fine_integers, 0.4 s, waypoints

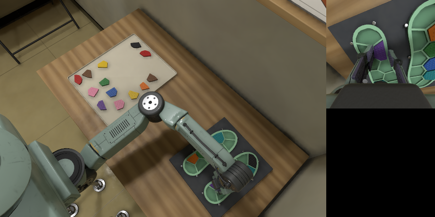R 611 -366 38, 0 0 -100, 38 93 0, 39. Base. Camera 393 -278 962, 27 30 -91, 75 -66 0
61092,-36559,3826,6019,30830,-23,3904,0,0,0

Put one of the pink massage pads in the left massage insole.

60763,-35438,5783,6164,30818,58,3936,-60,26,0
